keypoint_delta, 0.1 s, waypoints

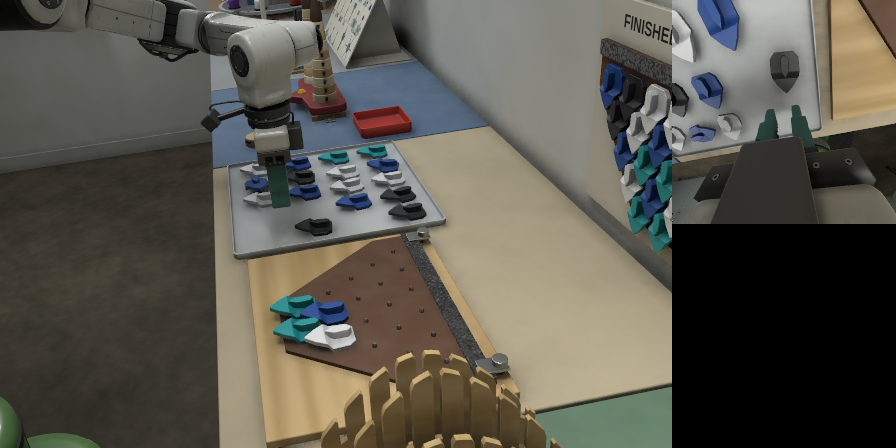R -133 465 958, 0 100 0, 12 0 -99, 23. Base. Camera 1334, -5 48 88, 100 10 0

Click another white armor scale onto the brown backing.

R479509584498499501502499501 B500500501
